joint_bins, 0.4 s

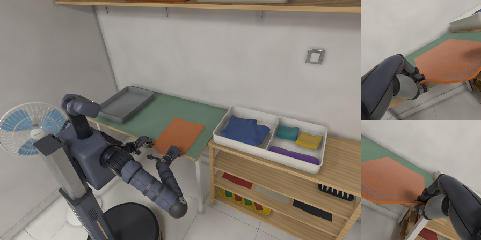R joints 11 63 -49 134 -21 -45 86, 464 -180 800, 51 25 -82, 83 10 55, 0, tips 15 36 125, 20 48 125, 4 48 126, -13 47 122, -28 49 109. L joints 37 24 -86 127 -32 -96 89, 438 4 799, 55 -13 -82, -83 -10 -54, 0, tips 16 -36 126, 21 -50 126, 4 -48 126, -12 -47 121, -28 -49 109. Torso joints 597. Base. Camera -283 -960 1880, 59 54 -60, 62 -78 -9

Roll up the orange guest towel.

179 125 115 126 228 99 79 0 128 128 128 128 128 128 128 128 128 128 128 128 128 128 128 135 123 163 129 196 121 109 0 128 128 128 128 128 128 128 128 128 128 128 128 128 128 128 128 128 128 128
